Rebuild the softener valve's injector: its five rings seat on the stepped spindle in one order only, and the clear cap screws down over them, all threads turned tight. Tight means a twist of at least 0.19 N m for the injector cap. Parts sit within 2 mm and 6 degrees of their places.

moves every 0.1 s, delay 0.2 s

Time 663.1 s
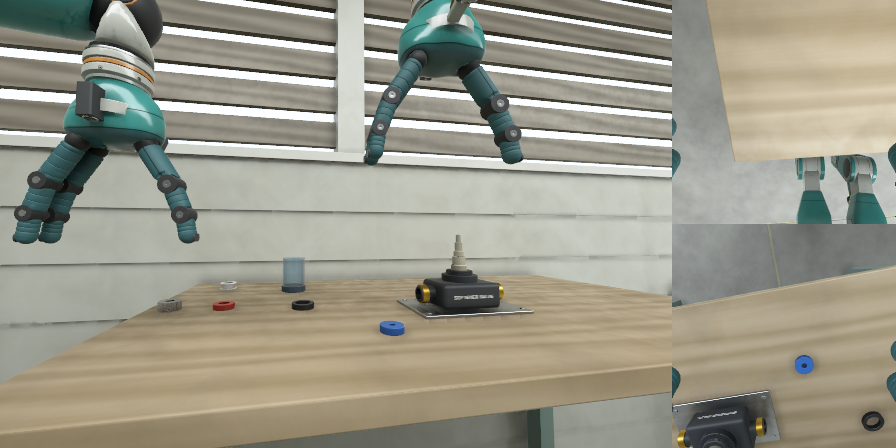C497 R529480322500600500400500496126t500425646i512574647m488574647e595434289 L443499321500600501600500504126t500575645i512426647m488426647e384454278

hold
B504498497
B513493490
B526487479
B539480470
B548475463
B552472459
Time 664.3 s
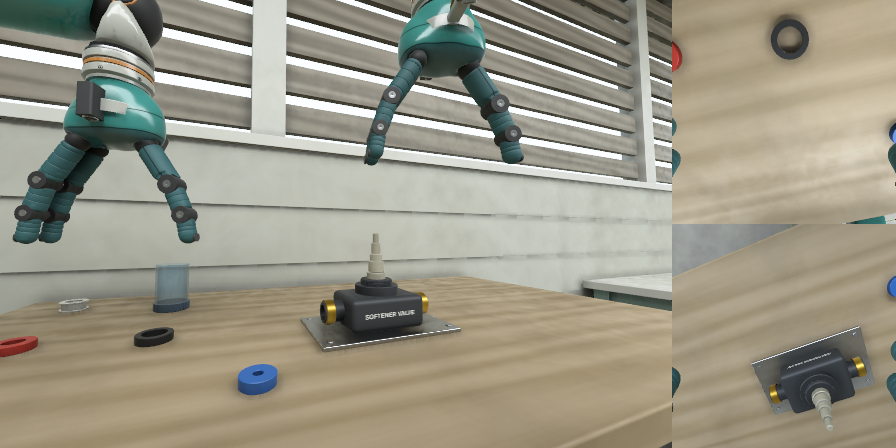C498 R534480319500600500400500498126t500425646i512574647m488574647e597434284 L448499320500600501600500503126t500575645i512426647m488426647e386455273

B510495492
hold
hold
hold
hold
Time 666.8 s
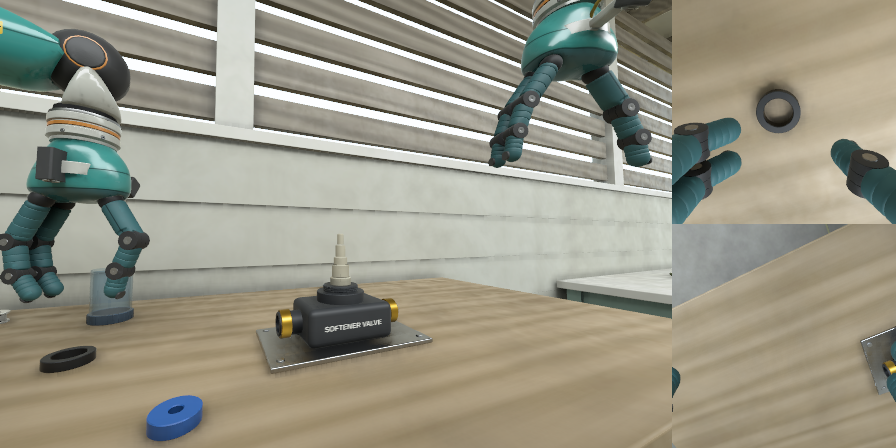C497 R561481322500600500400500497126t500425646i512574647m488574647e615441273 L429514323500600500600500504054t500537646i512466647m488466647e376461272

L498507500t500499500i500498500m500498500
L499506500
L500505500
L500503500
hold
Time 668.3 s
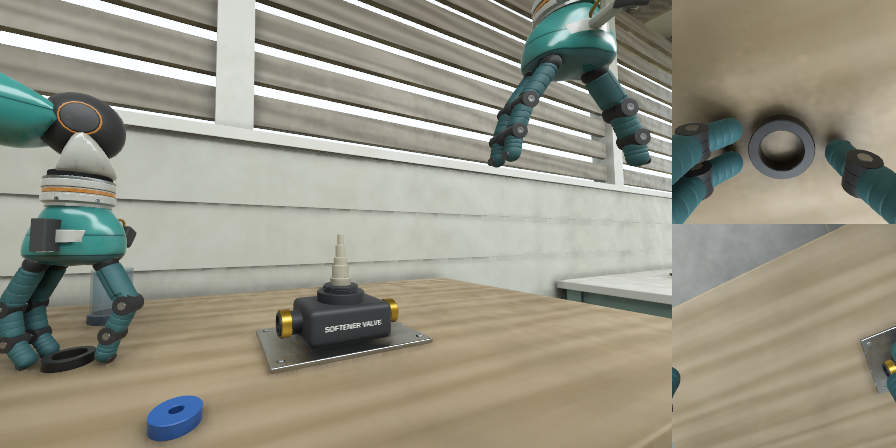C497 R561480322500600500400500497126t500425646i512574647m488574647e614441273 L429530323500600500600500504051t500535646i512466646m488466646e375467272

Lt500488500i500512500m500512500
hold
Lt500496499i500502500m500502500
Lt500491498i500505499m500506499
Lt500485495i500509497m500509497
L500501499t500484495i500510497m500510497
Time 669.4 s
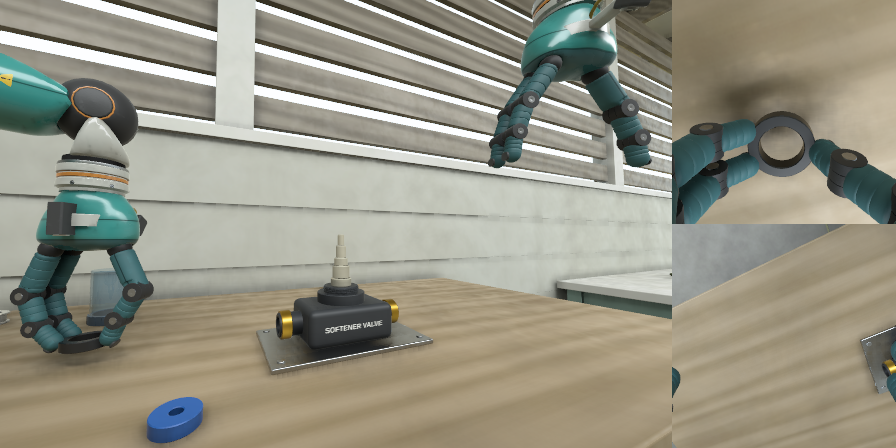C497 R561481322500600500400500497126t500425646i512574647m488574647e615441273 L433525324500600500600500504031t500524645i512475646m488477646e376466274

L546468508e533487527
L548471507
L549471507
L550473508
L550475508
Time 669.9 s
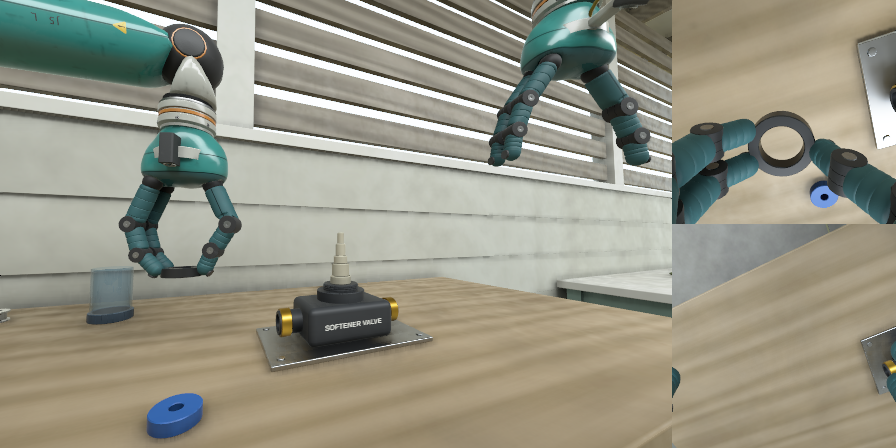C497 R561480322500600500400500497126t500425646i512574647m488574647e614441273 L458507328500600500600500504032t500525645i512475646m488477646e392458288

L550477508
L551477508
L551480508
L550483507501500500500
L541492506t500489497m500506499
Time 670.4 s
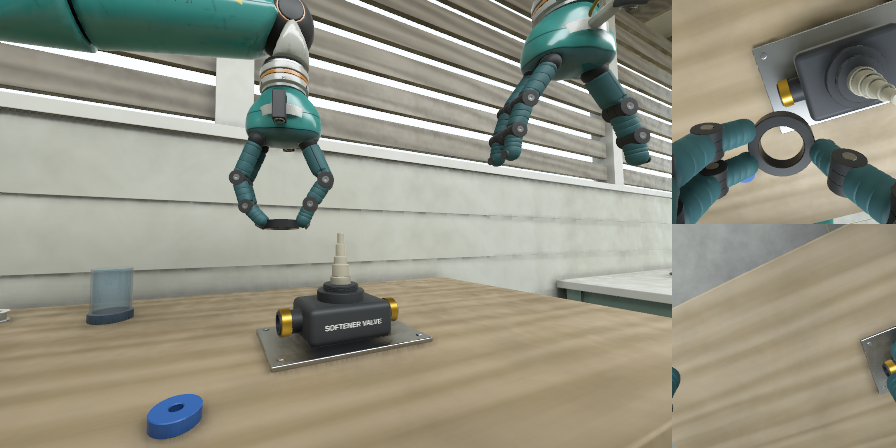C497 R561480322500600500400500497126t500425646i512574647m488574647e614441273 L485494332500600499600500504032t500525645i512475646m488477646e417452299

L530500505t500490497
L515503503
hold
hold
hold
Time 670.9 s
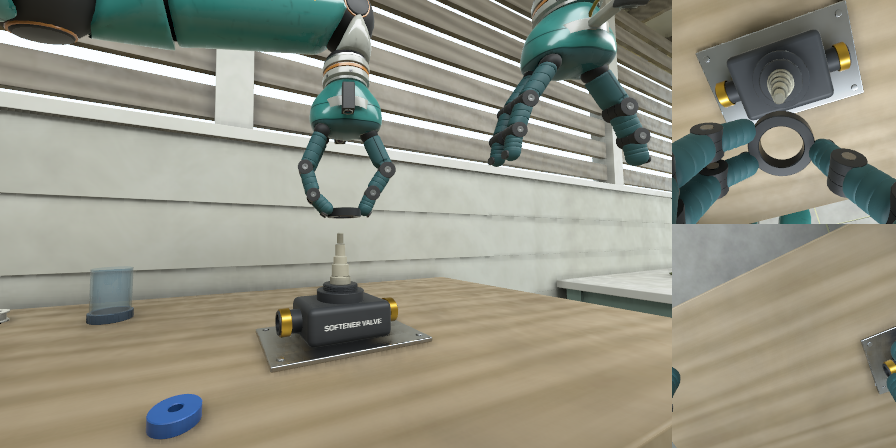C497 R561480322500600500400500497126t500425646i512574647m488574647e614441273 L501491334500600500600500504031t500524645i512475646m488477646e436450301

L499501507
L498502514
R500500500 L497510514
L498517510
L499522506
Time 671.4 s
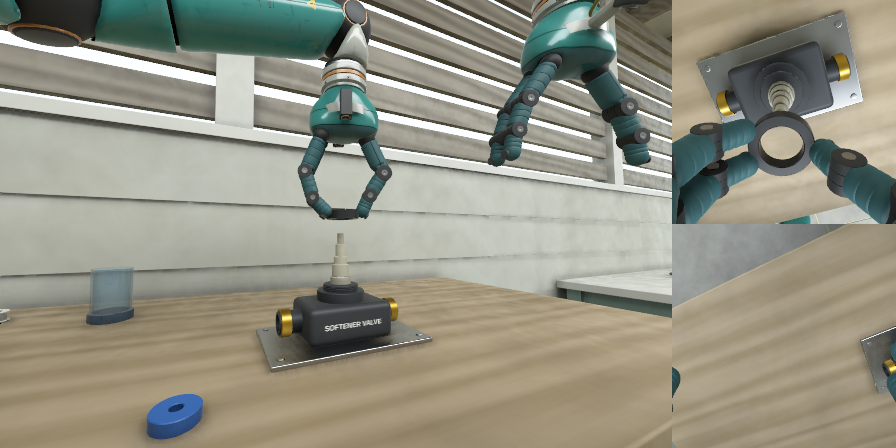C497 R561480322500600500400500497126t500425646i512574647m488574647e614441273 L500492338500600500600500504031t500524645i512475646m488477646e437451302

L500522502
L500523500e496508502
L499522500
L500521500
L500519500
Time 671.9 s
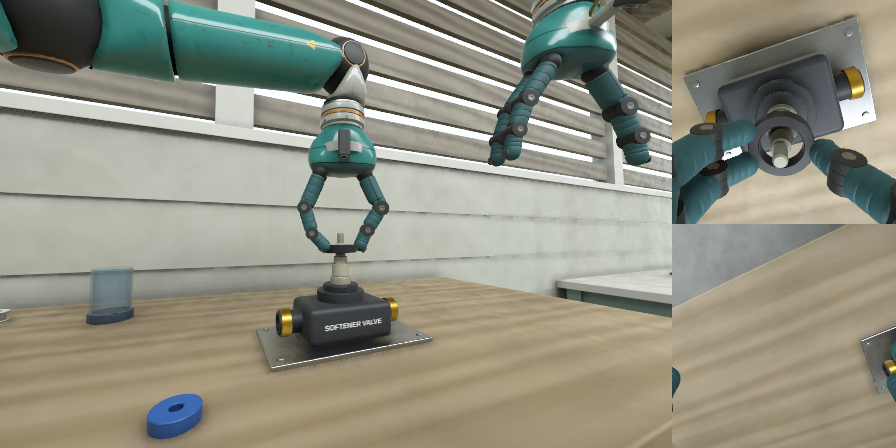C497 R561480322500600500400500497126t500425646i512574647m488574647e614441273 L500504340500600500600500504031t500524645i512475646m488477646e436456303

L500513499
L500509500
L500507500
L500506500
L500504500
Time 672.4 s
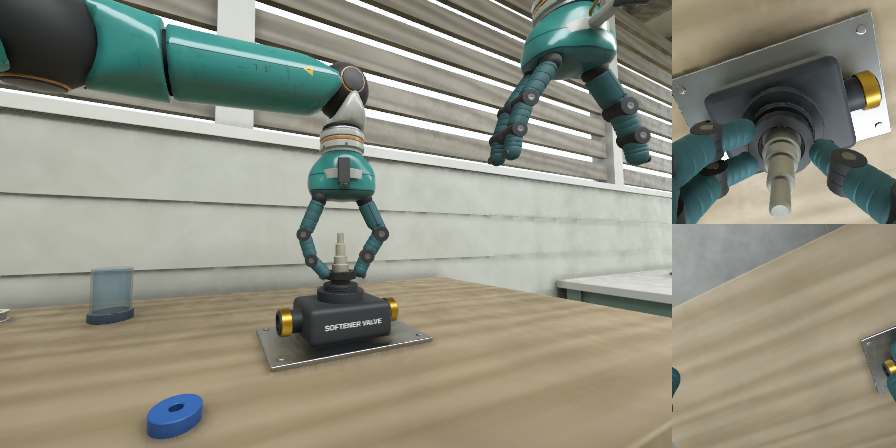C497 R561480322500600500400500497126t500425646i512574647m488574647e614441273 L500511340500600500600500504031t500524645i512475646m488477646e435460304

hold
Li500510497
Lt500488496i500511497m500507498
Lt500491497i500509498m500506498
Lt500497499i500503499m500502499
Lt500501500i500499500m500499500
Lt500502500i500498500m500497500
Lt500503500i500497500m500496500
L500500500
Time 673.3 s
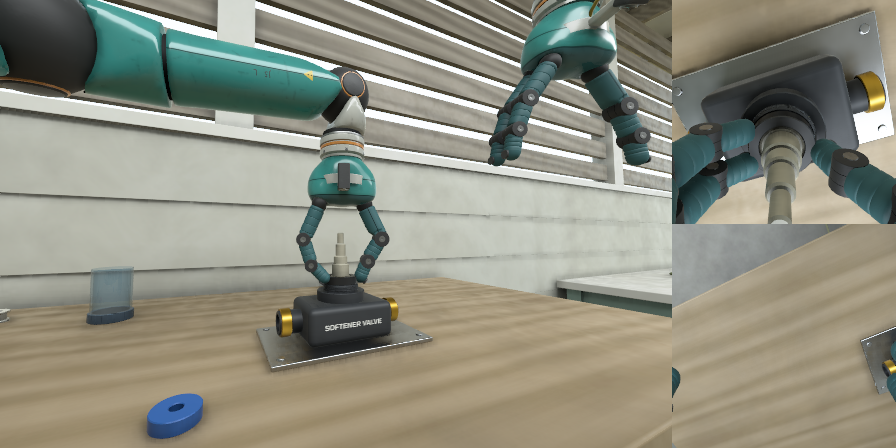C497 R561480322500600500400500497126t500425646i512574647m488574647e614441273 L500513340500600500600500504033t500526645i512474646m488476646e435461304

L500497500t500504500i500496500m500495500
L500483500t500506500i500496500m500494500
L499468500500498500500i500496500
L492458501500487500500
L482459502500474500500
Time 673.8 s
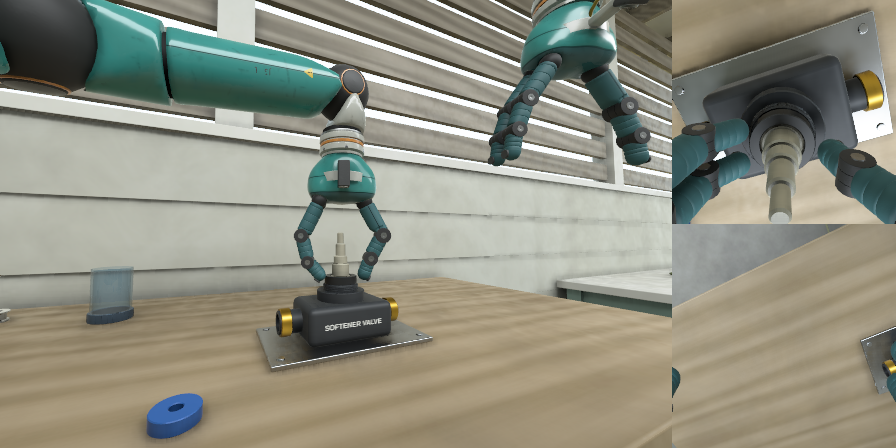C497 R561480322500600500400500497126t500425646i512574647m488574647e614441273 L500510340500600500600500504044t500531645i512470646m488470646e435459304

L466471505500468500500
L453485506500468500500
L447495507500468501500
L446499506499468501500
L446502506499468500500
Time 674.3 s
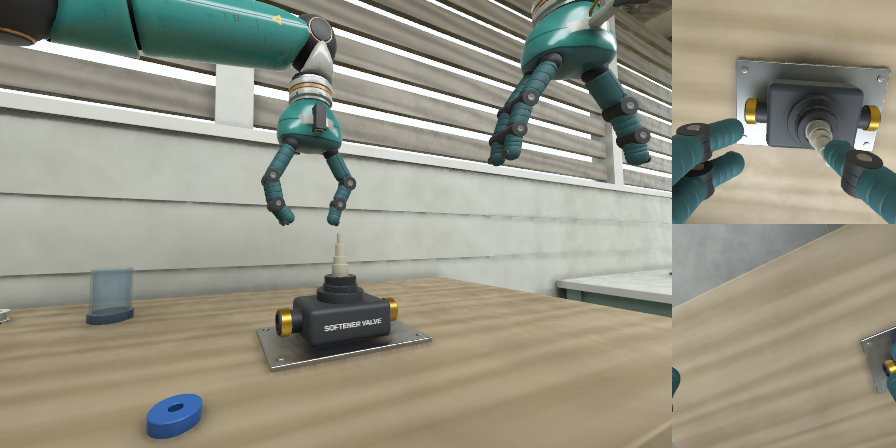C497 R561480322500600500400500497126t500425646i512574647m488574647e614441273 L486493342501600501589499546049t500534645i512467646m488468646e426451300

L445503506500467500500e463498486
L446504507500467501500
L447505507500468500500
L446507507500468500500
L446507506500468501500
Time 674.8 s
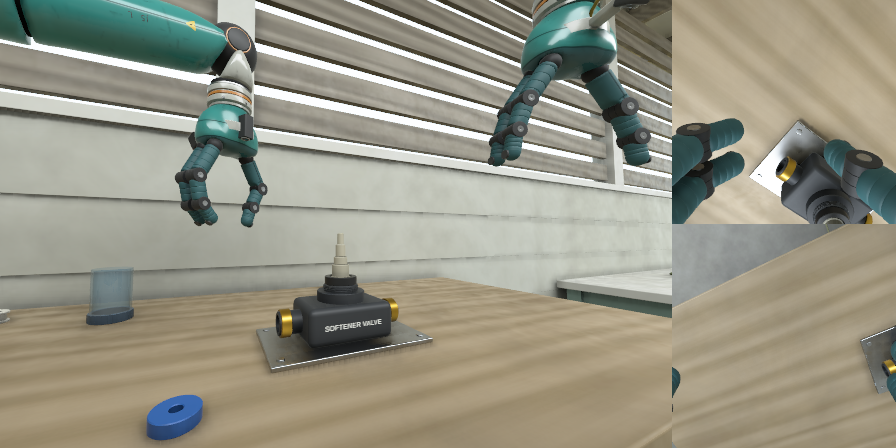C497 R561480322500600500400500497126t500425646i512574647m488574647e614441273 L457494345500600500547500588049t500534645i512467646m488467646e405450293

L446508506500468501500
L446509506500468500500
L447509506500468500500
L447510507500468501500
L447511507500468501500e487501488
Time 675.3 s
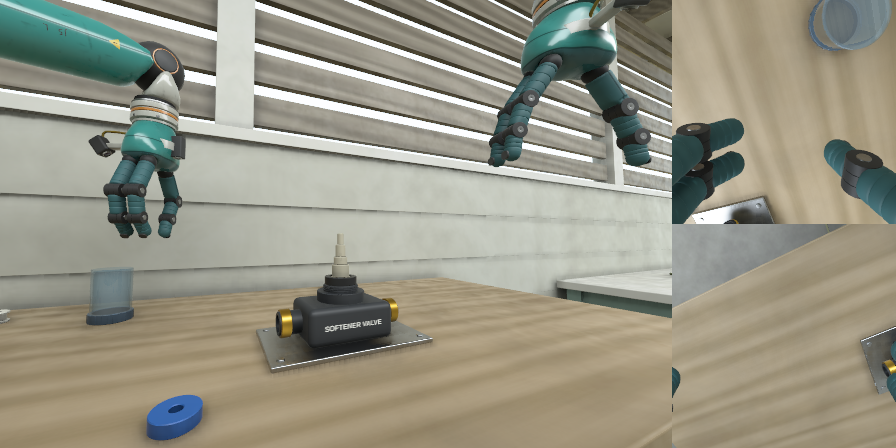C497 R561480322500600500400500497126t500425646i512574647m488574647e614441273 L428498348501600500488500599049t500534645i512467646m488467646e391453285

L447511506500468501500
L448511506500468500500
L448513506500468500500
L448514506500468501500
L448515506500468501500
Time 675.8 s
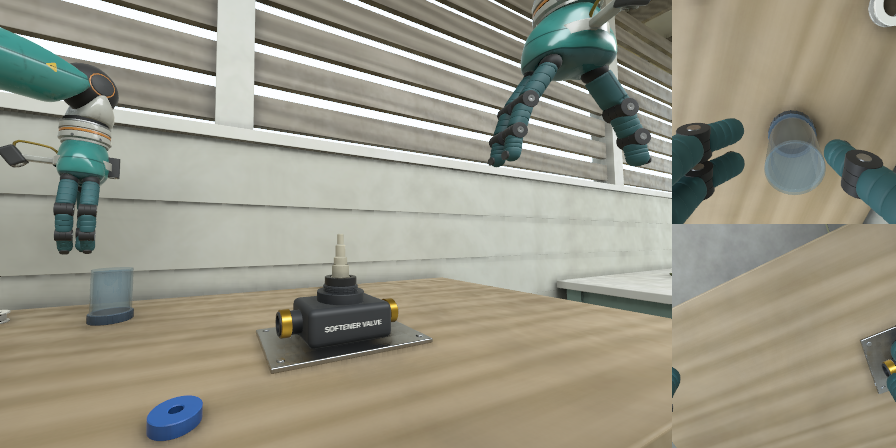C497 R561480322500600500400500497126t500425646i512574647m488574647e614441273 L400504352500600500434500575049t500534645i512467646m488467646e384456280

L449518506500468501500
L452520506501468501500
L463521505501468501500
L475519503500470501500
L488512502500481501500
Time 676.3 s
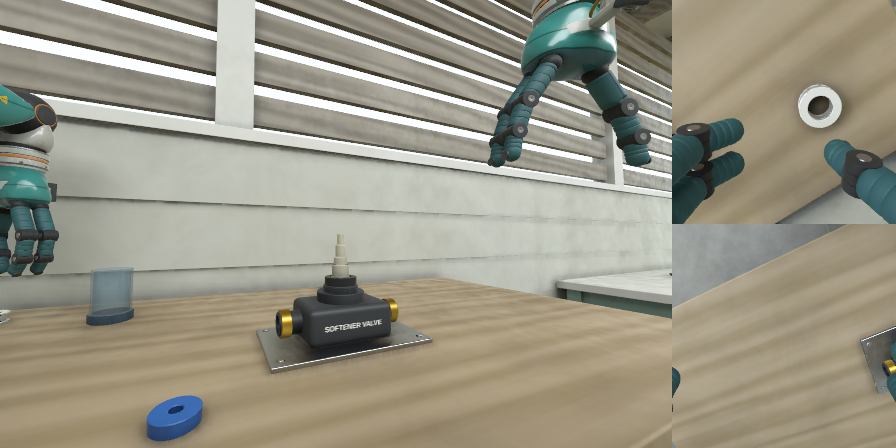C497 R561480322500600500400500497126t500425646i512574647m488574647e614441273 L372513355501600500403501524049t500534645i512467646m488467646e384461282

L496504501
hold
hold
L500514498
L500527497
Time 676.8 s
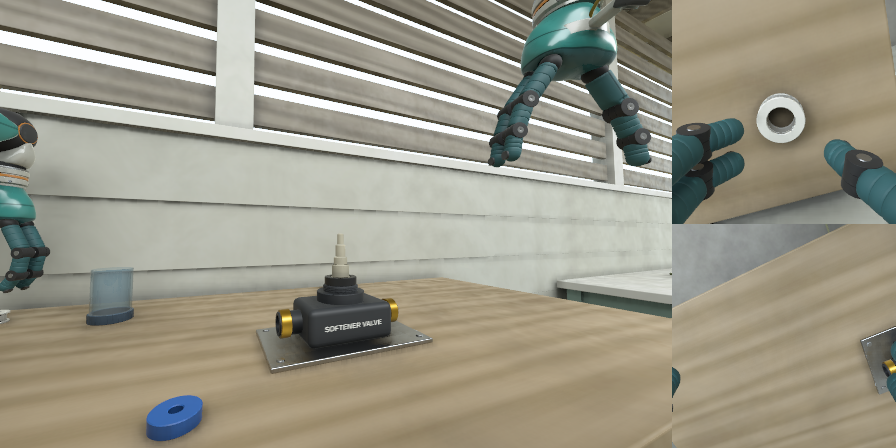C497 R561480322500600500400500497126t500425646i512574647m488574647e614441273 L366519356500600500400500496049t500534645i512467646m488467646e386465284

L499528497
L500520499
L501513500
L501507501
L500504500
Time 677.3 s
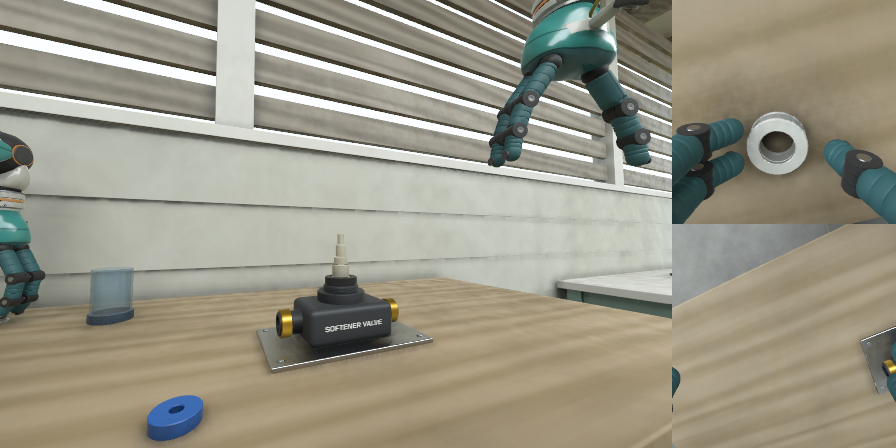C497 R561480322500600500400500497126t500425646i512574647m488574647e614441273 L365529355500600500400500496049t500534645i512467646m488467646e383469282

hold
Lm500499501
Lt500496500i500503501m500503501
Lt500488500i500511501m500511501
Li500511500m500511500
Lt500493500i500508500m500508500
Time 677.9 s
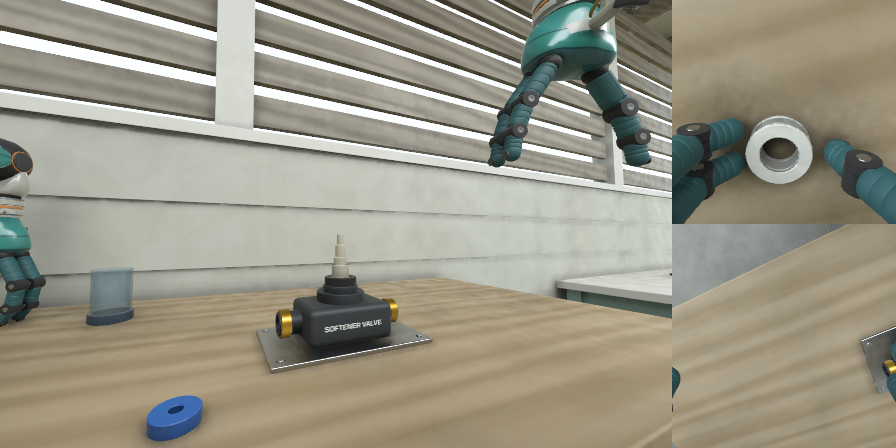C497 R561480322500600500400500497126t500425646i512574647m488574647e614441273 L366530355500600500400500496048t500533645i512468646m488468646e383470283

Lt500495499i500505499m500505499
Lt500490497i500508498m500508498
L499500500t500486495i500511497m500512497
L501488500m500511497
L505474500m500511497
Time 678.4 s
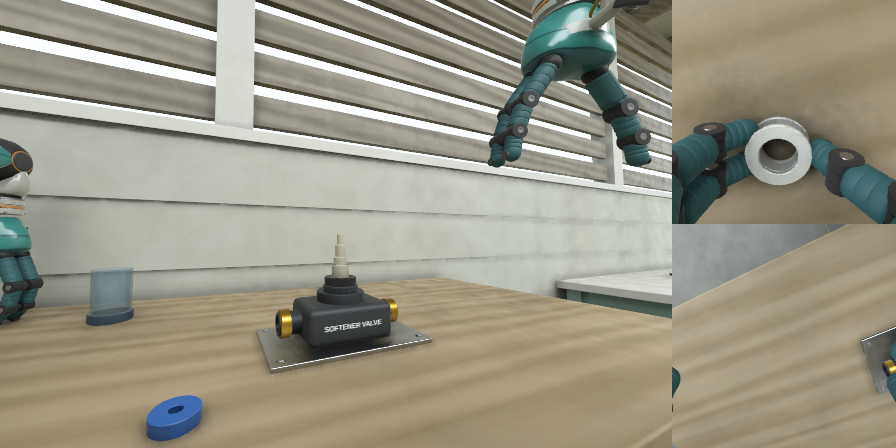C497 R561480322500600500400500497126t500425646i512574647m488574647e614441273 L366530355500600500400500496029t500522645i512477646m488476646e383470283

L514462499500501500500t500491497i500507498m500509498
L524458498500503500500
L533459497500503500500
L540465497499503500500
L545471497499503500500e505481498
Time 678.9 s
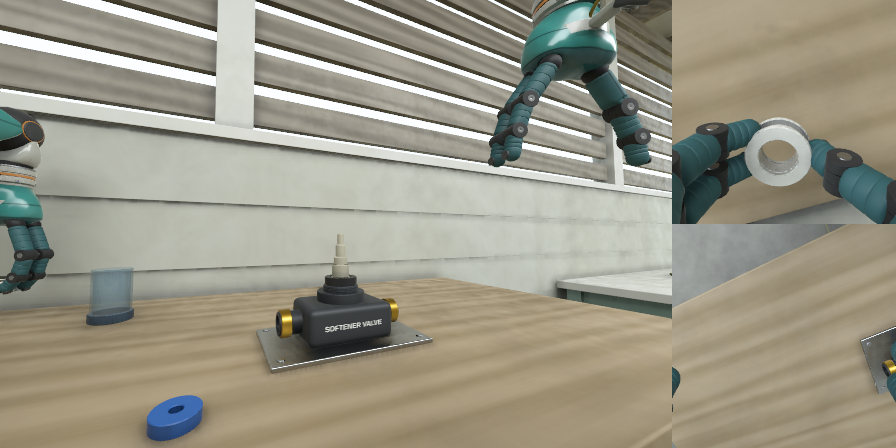C497 R561480322500600500400500497126t500425646i512574647m488574647e614441273 L371516355500600501400500498027t500521645i512478646m488477646e383463281

L548475497500503500500
L550479497500503500500
L551482497500504499500
L552485496499504499500
L552486496499503499500
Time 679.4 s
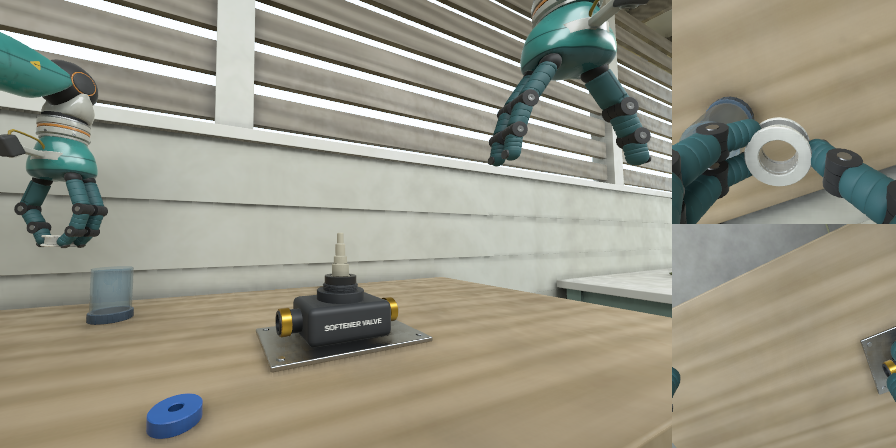C497 R561480322500600500400500497126t500425646i512574647m488574647e614441273 L395500353499600501400499503027t500521645i512478646m488477647e385453280

L553489497500503500500
L553490497500503500500
L554492496500503499500
L554493496500503499500
L553494497500503500500e526492514
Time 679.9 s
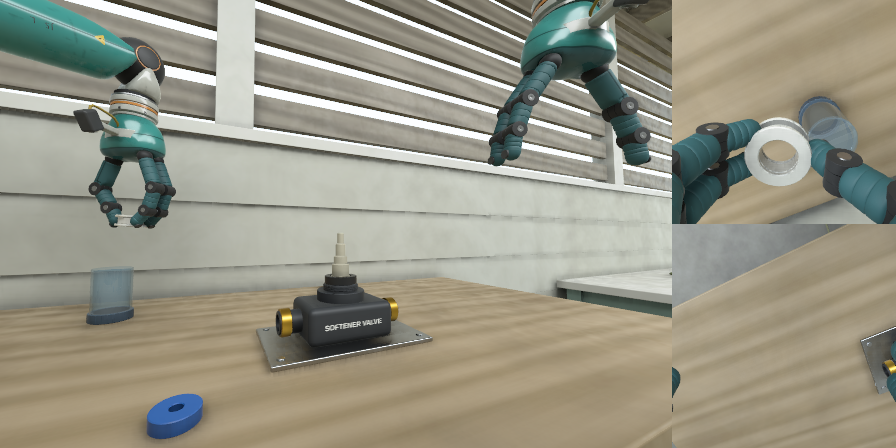C497 R561480322500600500400500497126t500425646i512574647m488574647e614441273 L424494351499600500400499510027t500521645i512478646m488477647e393450285

L554495497500504500500e529491514
L554496496500504500500
L554497496500503500500
L553498497500503499500
L554499497500503499500
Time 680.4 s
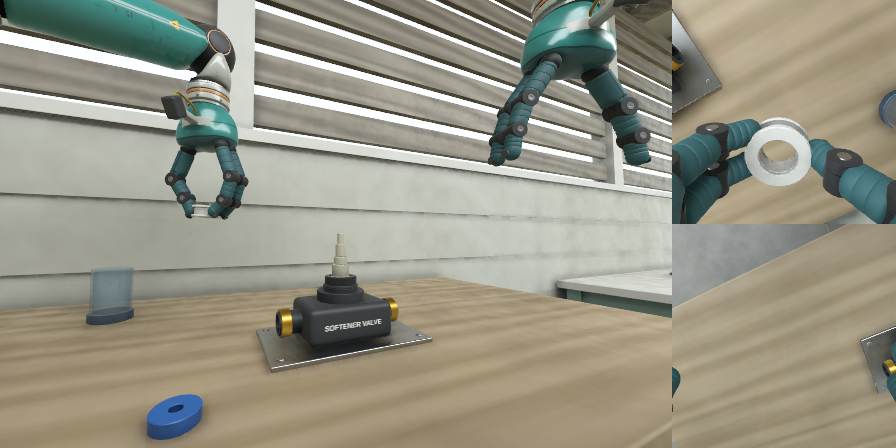C497 R561480322500600500400500497126t500425646i512574647m488574647e614441273 L453491349499600500401499516027t500521645i512478646m488477647e407446292

L554500496500503499500
L554500496500503500500
L553502496500503500500
L551504497500503500500
L542505497500504500500
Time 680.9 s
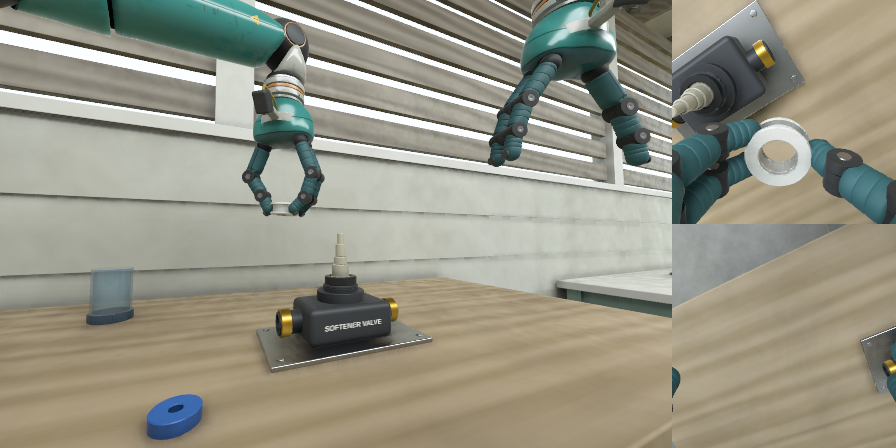C497 R561480322500600500400500497126t500425646i512574647m488574647e614441273 L482490347500600500402500522027t500521645i512478646m488477647e427445298

L530505498
L515503499501502499500
L505501500
hold
hold
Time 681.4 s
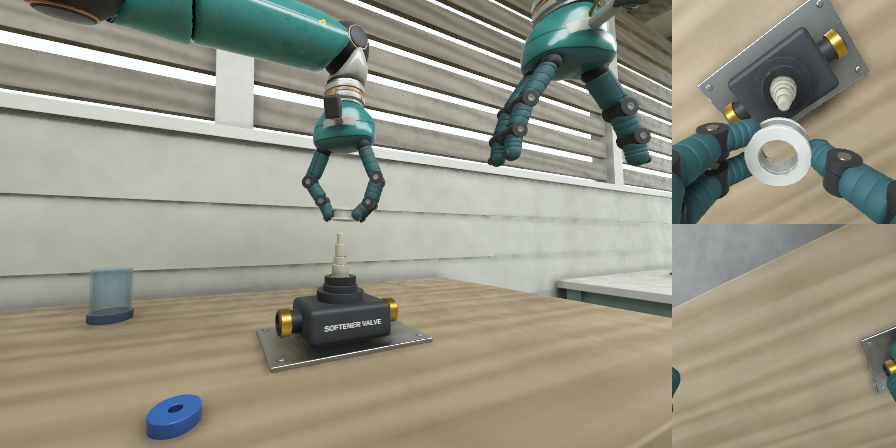C497 R561480322500600500400500497126t500425646i512574647m488574647e614441273 L501492345500600500404500527027t500521645i512478646m488477647e443447300

L497501493500500498500
L494503487499500497500
L493508487
L495515491
L498521495
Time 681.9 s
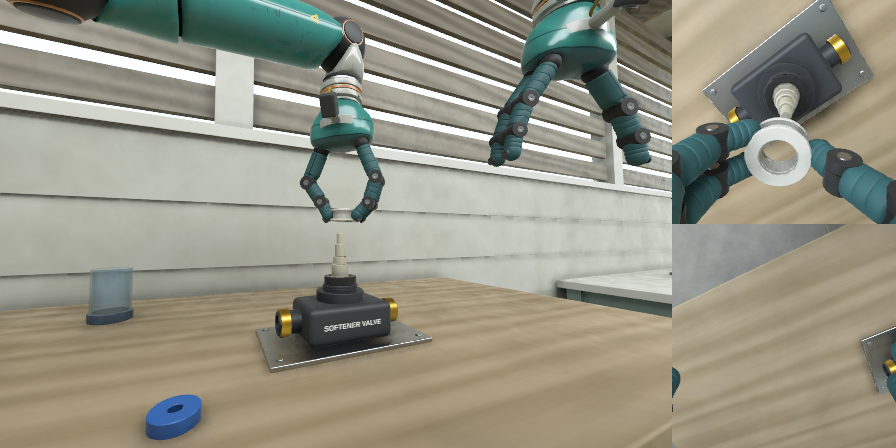C497 R561480322500600500400500497126t500425646i512574647m488574647e614441273 L500493343502600500404502527027t500521645i512478646m488477647e439447300

L499524499
L500523500
L500521500
L500516500
L500513500
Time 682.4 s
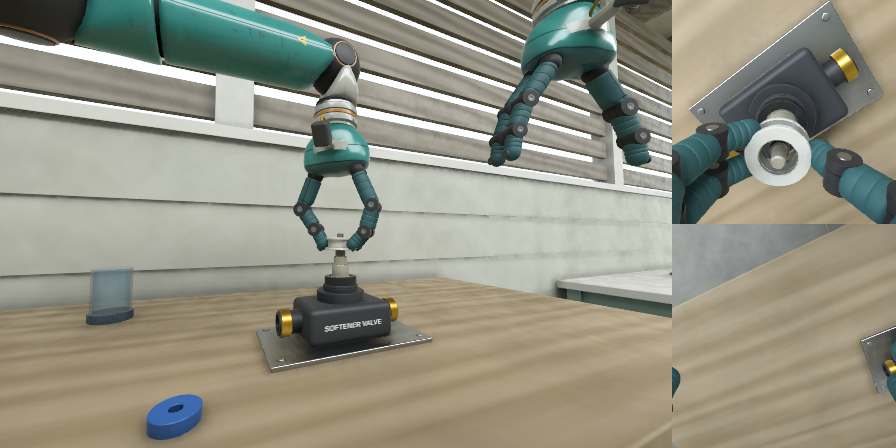C497 R561480322500600500400500497126t500425646i512574647m488574647e614441273 L499503340503600500404503527027t500521645i512478646m488477647e434451301

L500510499
L500509499
L500506500
hold
hold
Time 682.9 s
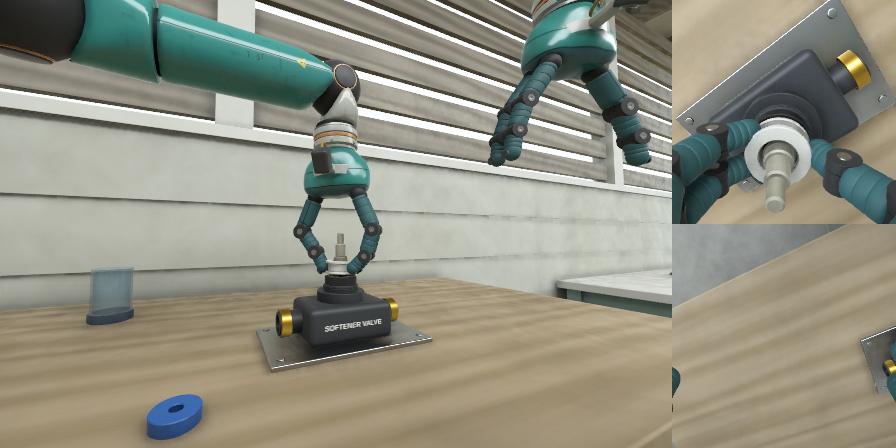C497 R561480322500600500400500497126t500425646i512574647m488574647e614441273 L499510340503600500404503527027t500521645i512478646m488477647e433454302

Lt500493498i500506499m500508498
Lt500498499i500502499m500503499
Lt500501500i500499500m500499500
Lt500502500i500498500m500498500
Lt500503500i500496500m500496500
Lt500504500i500495500m500495500
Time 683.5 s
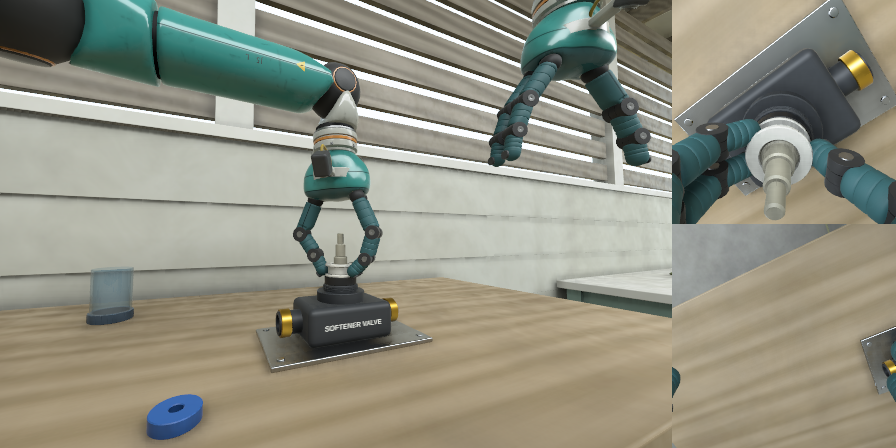C497 R561480322500600500400500497126t500425646i512574647m488574647e614441273 L499511340503600500404503527030t500523645i512477646m488476647e433455302

Lt500505500
Lm500498500
L500497500t500505500i500496500m500497500
L500484500500500502500
L499470500501500503500
L491462498
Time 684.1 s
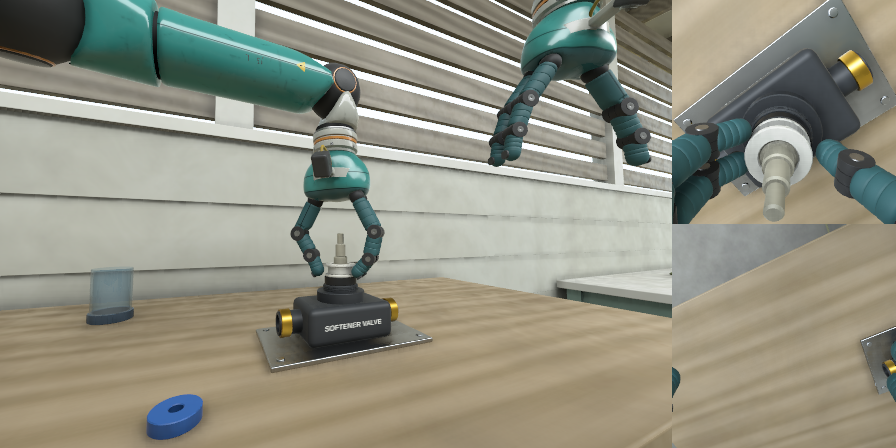C497 R561480322500600500400500497126t500425646i512574647m488574647e614441273 L499511340503600499404503527041t500530645i512471646m488471647e433454302

L479464495
L464476491
L454490488e456490488
L449499487
L449502487499500500500
